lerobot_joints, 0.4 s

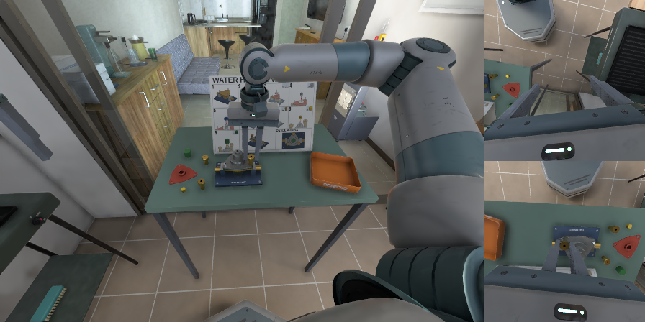R joints 111 46 -97 120 -74 90 -82, 505 -216 111, 0 0 -100, 42 91 0, 23. L joints 131 50 -109 103 117 -97 50, 542 315 236, 0 0 -100, 0 100 0, 128. Torso joints 577. Camera 132 -31 468, 68 -28 -68, -38 -93 0
{"right_j1.pos": 110.7, "right_j2.pos": 46.4, "right_j3.pos": -96.8, "right_j4.pos": 119.8, "right_j5.pos": -73.8, "right_j6.pos": 90.1, "right_j7.pos": -82.4, "right_grip.pos": 18, "left_j1.pos": 131.0, "left_j2.pos": 50.3, "left_j3.pos": -109.4, "left_j4.pos": 102.7, "left_j5.pos": 117.4, "left_j6.pos": -97.3, "left_j7.pos": 49.8, "left_grip.pos": 100, "t1.pos": 576.5}

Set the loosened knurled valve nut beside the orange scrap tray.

{"right_j1.pos": 106.6, "right_j2.pos": 46.7, "right_j3.pos": -91.1, "right_j4.pos": 120.0, "right_j5.pos": -75.1, "right_j6.pos": 93.6, "right_j7.pos": -145.1, "right_grip.pos": 0, "left_j1.pos": 131.0, "left_j2.pos": 50.3, "left_j3.pos": -109.4, "left_j4.pos": 102.7, "left_j5.pos": 117.5, "left_j6.pos": -97.4, "left_j7.pos": 49.8, "left_grip.pos": 100, "t1.pos": 576.0}
